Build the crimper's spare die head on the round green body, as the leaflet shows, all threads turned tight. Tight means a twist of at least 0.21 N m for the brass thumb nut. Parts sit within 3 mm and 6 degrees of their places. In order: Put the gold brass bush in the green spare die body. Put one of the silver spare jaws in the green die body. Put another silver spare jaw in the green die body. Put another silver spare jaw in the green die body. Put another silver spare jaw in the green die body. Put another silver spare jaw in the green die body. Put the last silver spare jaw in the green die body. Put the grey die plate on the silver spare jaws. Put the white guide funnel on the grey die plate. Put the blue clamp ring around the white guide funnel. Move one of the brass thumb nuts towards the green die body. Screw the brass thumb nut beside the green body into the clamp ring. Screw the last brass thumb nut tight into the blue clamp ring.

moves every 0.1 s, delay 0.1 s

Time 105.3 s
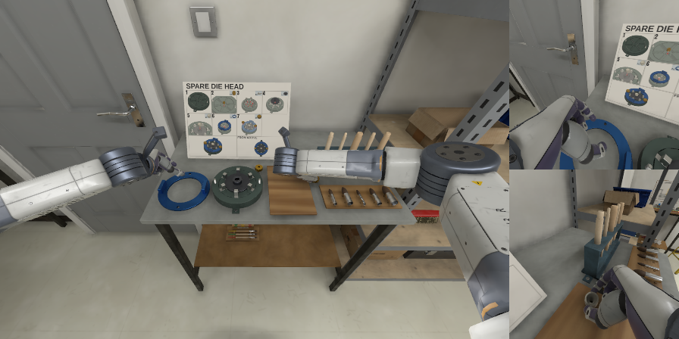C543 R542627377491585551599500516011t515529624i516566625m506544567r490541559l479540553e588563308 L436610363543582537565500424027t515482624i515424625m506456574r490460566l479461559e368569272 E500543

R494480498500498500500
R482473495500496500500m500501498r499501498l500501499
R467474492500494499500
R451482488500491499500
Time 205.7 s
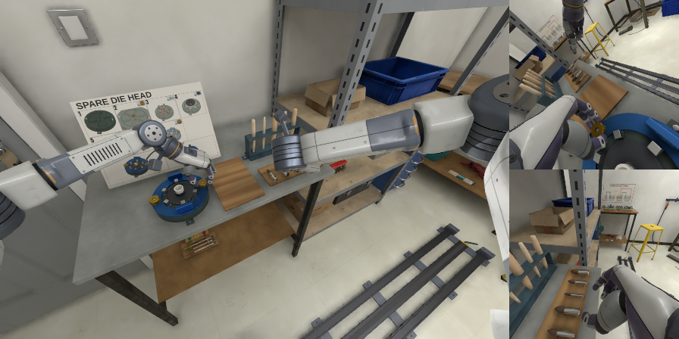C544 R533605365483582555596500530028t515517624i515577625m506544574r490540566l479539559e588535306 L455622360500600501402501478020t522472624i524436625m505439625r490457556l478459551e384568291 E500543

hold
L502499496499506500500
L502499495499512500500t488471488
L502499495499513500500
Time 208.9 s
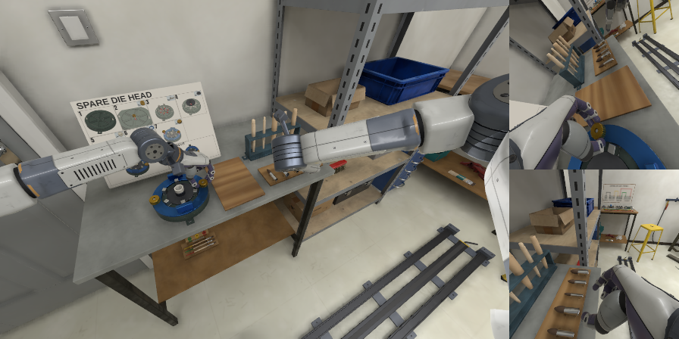C543 R533604365483582555596500530028t515517624i515577625m506544574r490540566l479539559e588535306 L455622360500600500427500432027t515476624i524434626m507434626r490460566l479461560e379564288 E500543

Li500506500m500501499
Lt500493499i499503499m499504498
Lt502479495i499508497m499509495r500500497l500500498
Lt503470491i498512495m499514494l501500497
Lt502477493i498511496m500512495r500500497
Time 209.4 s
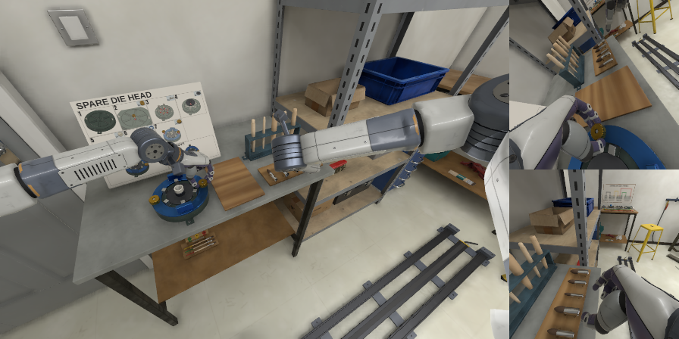C543 R533604365483582555596500530028t515517624i515577625m506544574r490540566l479539559e587535306 L455622360500600500427500432023t515475624i524437626m506436625r490460566l479461559e379564288 E500543

Li498512496r500500497l501499497
Lt501477493i498513496m499513495r500500497
Lt501478493i498512496m499512495r500500497l500500498
Lt501477493m499513495r500500497l500500498
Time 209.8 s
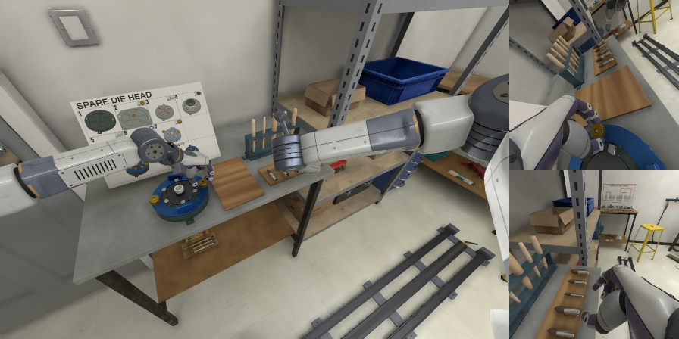C543 R533604365483582555596500530028t515517624i515577625m506544574r490540566l479539559e587535306 L455622360500600500427500432022t516474624i524437625m506437625r490460562l479461556e379564288 E500543

L500500499500503500500t501473491i498514495m500514494l500500498
L500500499500516500500t501478493i498512496m500512495r500499497l500499498
L500500498500531500500t501477493i498513496l500499498
L501500498500537499500t500474491i498515495m500514494
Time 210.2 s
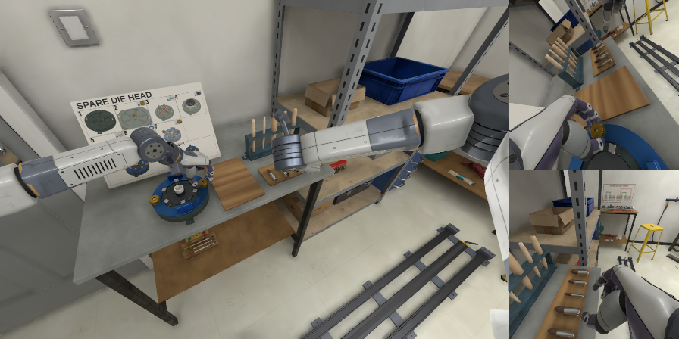C543 R533604365483582555596500530028t515517624i515577625m506544574r490540566l479539559e587535306 L455622360499600500422500437022t516474624i524437625m506437625r491460559l479460553e379565288 E500543

L502500498500525499500t499471489i498517494m500515494r499499499l500499499
Lt498470488i497518493m500515493r499499499l500499499
Lm499514494
Lt495470489r500499499l500499499
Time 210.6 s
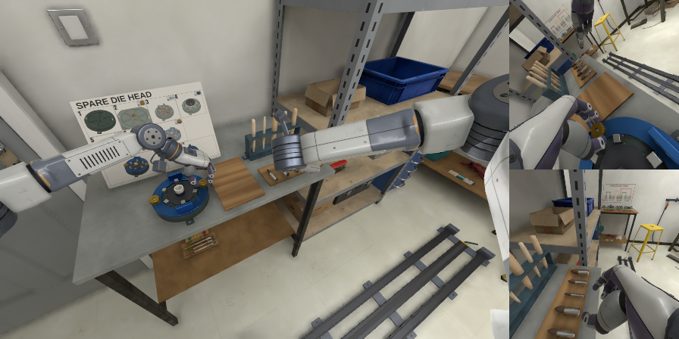C544 R533605365483582555596500529028t515517624i515577625m506544574r490540566l479539559e588535306 L456622360500600501406501466020t520473624i524437625m506439625r490458557l478459552e382567290 E500543

L501500497499501500500
L501500497499505500500
L501500497499512500500
L501500497500513500500t495470488r500499500
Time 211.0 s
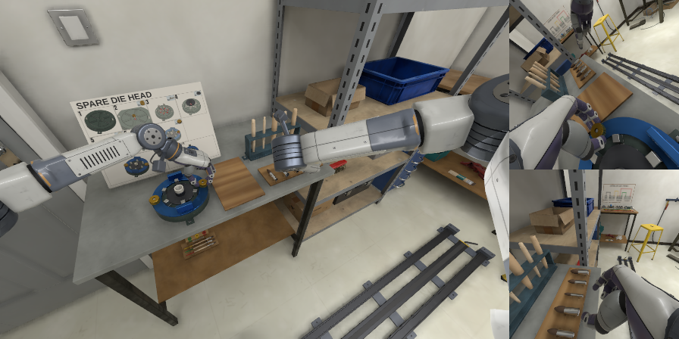C544 R533605365483582555596500530028t515517624i515577625m506544574r490540566l479539559e588535306 L455622360500600500405500468020t519473624i523437625m504439625r490458556l478458551e382568290 E500543

hold
Lt493470488m502513494
hold
Lt492471488
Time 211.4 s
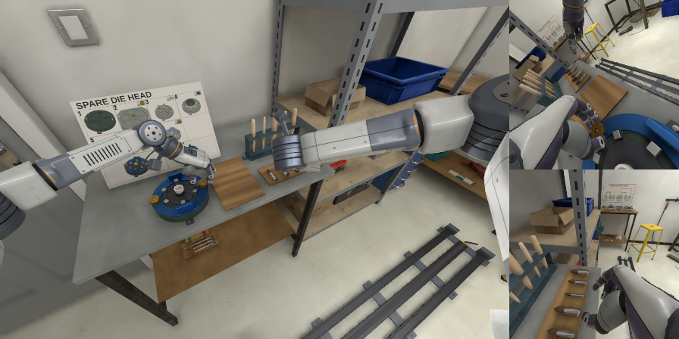C544 R533605365483582555596500530028t515517624i515577625m506544574r490540566l479539559e588535306 L455622360501600501402501478020t519473624i523436625m505439625r490457556l478458551e384568291 E500543

L502500496499503500500
L502500495499509501500t491470488m500512494
L502500495499514501500
hold
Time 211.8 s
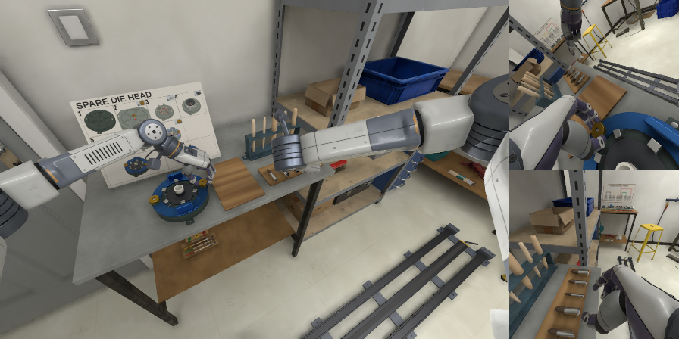C544 R533605365483582555596500530028t515517624i515577625m506544574r490540566l479539559e588535306 L455622360500600501401500484020t519473624i523436625m505439625r490457556l478458551e384569292 E500543

L501500495499506500500t490470487
hold
Lt489470487
Lt488471488m502512494
L502500497
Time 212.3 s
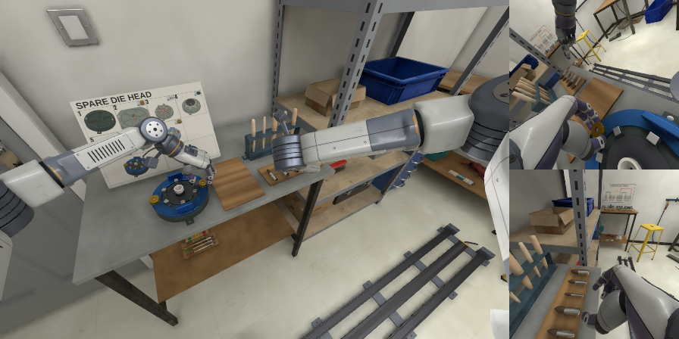C544 R533605365483582555596500530028t515517624i515577625m506544574r490540566l479539559e588535306 L455622360500600501401500490020t519472624i523435626m504439625r490457556l478458551e386569293 E500543

L503500499t490472489i498518494
L503500498t502488497i499509498m500505498
L501499497t515510505i500497501m498497501
Lt511520507i500492501m498493502
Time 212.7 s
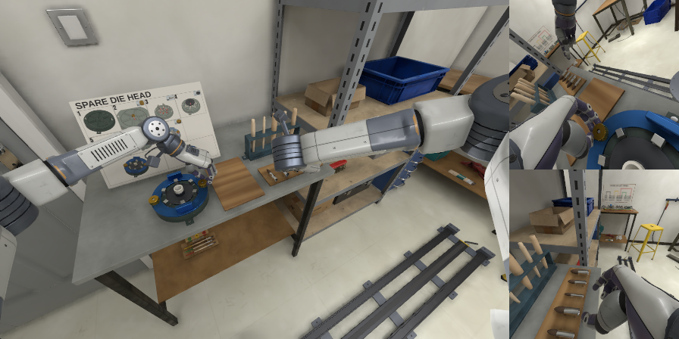C544 R533605365483582555596500530028t515517624i515577625m506544574r490540566l479539559e587535305 L457622361501600500400501491000t503454617i523441624m506445623r490457556l478458551e387570294 E500543

Lt510521506i500490501m499491502
Lt510525505i500492500m499489501r500502502l500501502
Lt512528506m501491500r500503504l500501503
Lt514530506r500502507l501502506
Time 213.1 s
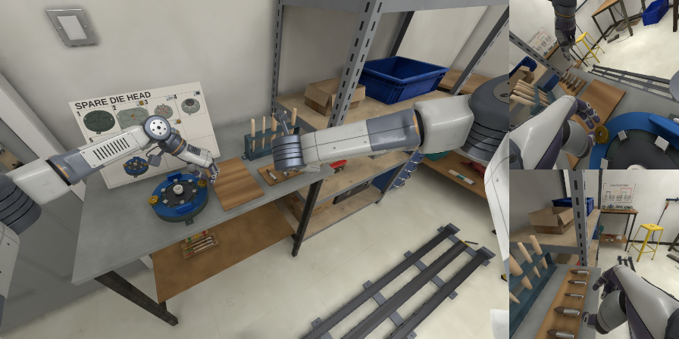C544 R533605365483582555596500530028t515517624i515577625m506544574r490540566l479539559e587535305 L457621361501600501400501492011t504459618i523431626m504435625r490457556l478458551e387569294 E500543

L495505496t517526505l500501504
L498506499499499500500t515516501i501500500m501499500r500500504
L500500502t501496500r500500502l500500502
L501491500500499500500t494488500r500500502
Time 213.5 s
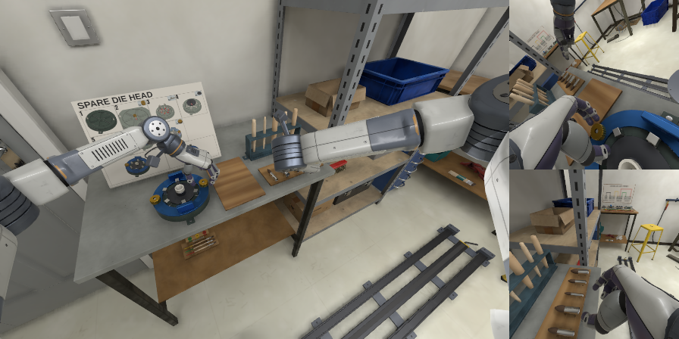C543 R533604365483582555596500530028t515517624i515577625m506544574r490540566l479539559e588535306 L456622360500600500400500492046t521491625i523429625m506429625r490459563l478460556e387570294 E500543

L499479499500498500500t492487500r500500502
L495467498500492500500l500500501
L489459496500486500500t499499500i500497500m500498500
L478457490500478500500t500512500i500487500m500487500l500500501
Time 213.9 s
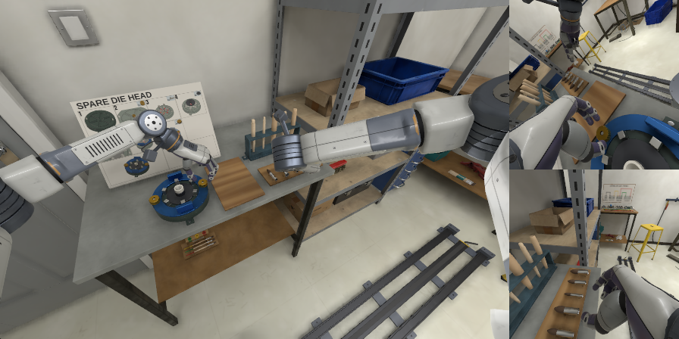C543 R533604365483582555596500530028t515517624i515577625m506544574r490540566l479539559e588535306 L456615360500600500401500487035t515479625i524429625m506429625r490460565l478460558e385567294 E500543

L463460483500471500500
L450470476500466500500l501501501e460480450
L443482473500464500500e461485441
L442493473500465499500e467490440
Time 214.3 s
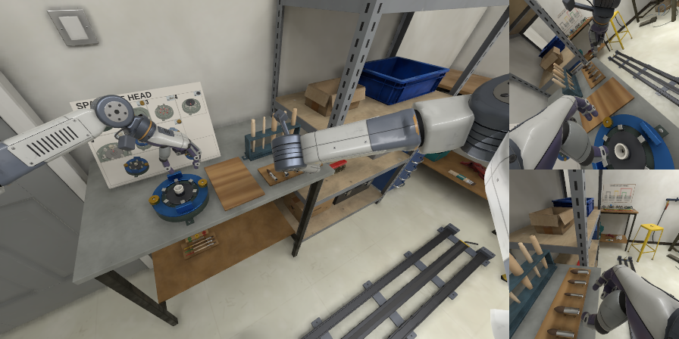C543 R533604365483582555596500530028t515517624i515577625m506544574r490540566l479539559e587535306 L442600355500600501412500453058t515490625i524417625m506417625r490460566l478460559e372559280 E500543

L444498474499467499500
L449500477499472500500
L456500480499477500500
L464500484500483500500
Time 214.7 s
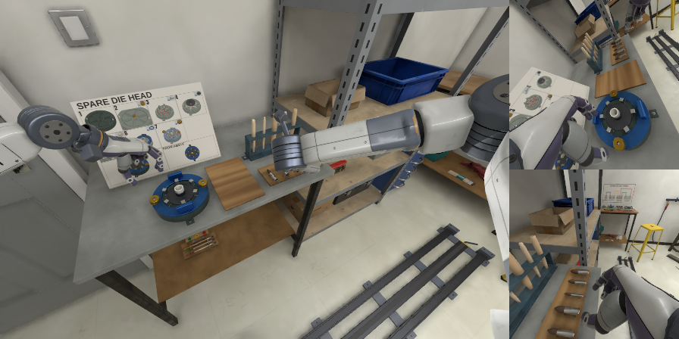C543 R533605365483582555596500530028t515517624i515577625m506544574r490540566l479539559e588535306 L420598344500600500441500419060t515491625i524416625m506416625r490460566l479461559e361556257 E500543

L472500487500488500500
L482500492500494501500
L492501496
hold
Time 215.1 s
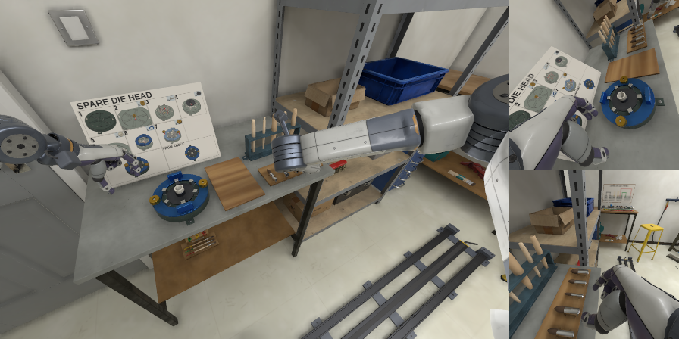C543 R533605365483582555596500530028t515517624i515577625m506544574r490540566l479539559e588535306 L408598339500600500457501410060t515491625i524416625m506416625r490460566l479461559e358556245 E500543

L500500500
hold
L500500500500499500500
hold
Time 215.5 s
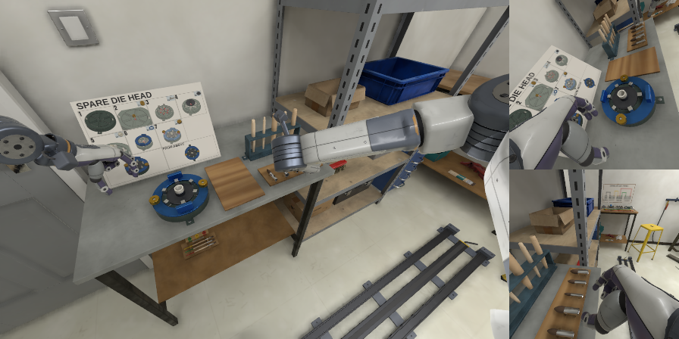C543 R533605365483582555596500530028t515517624i515577625m506544574r490540566l479539559e587535306 L408598339500600500457500410060t515491625i524416625m506416625r490460566l479461559e358556245 E500543

hold
hold
hold
hold
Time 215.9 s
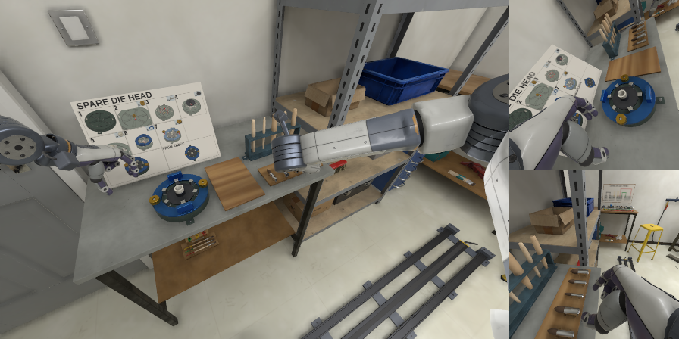C543 R533605365483582555596500530028t515517624i515577625m506544574r490540566l479539559e587535306 L408598339500600500458500409060t515491625i524416625m506416625r490460566l479461559e358556245 E500543

hold
hold
hold
hold
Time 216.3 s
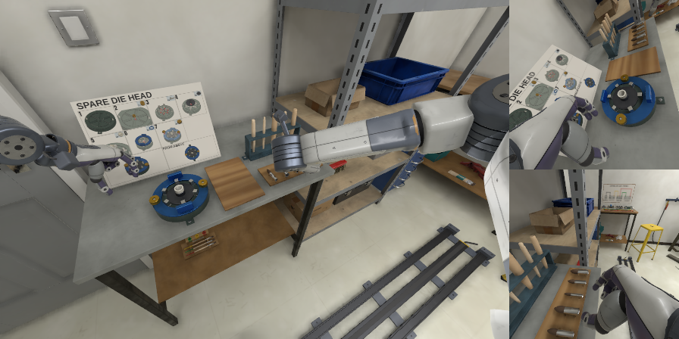C543 R533605365483582555596500530028t515517624i515577625m506544574r490540566l479539559e588535306 L408598339500600500458500409060t515491625i524416625m506416625r490460566l479461559e358556245 E500543

hold
hold
hold
hold
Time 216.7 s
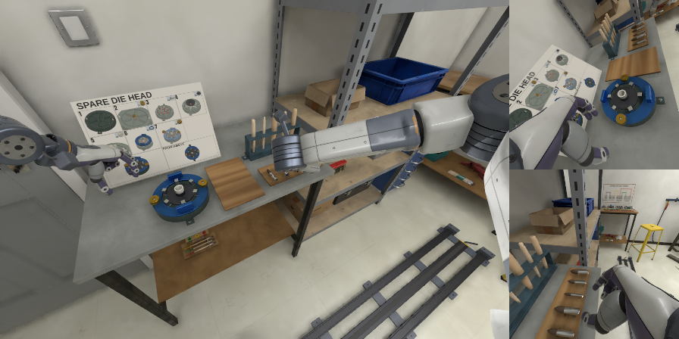C543 R533605365483582555596500530028t515517624i515577625m506544574r490540566l479539559e587535306 L408598339500600500458500409060t515491625i524416625m506416625r490460566l479461559e358556245 E500543

done
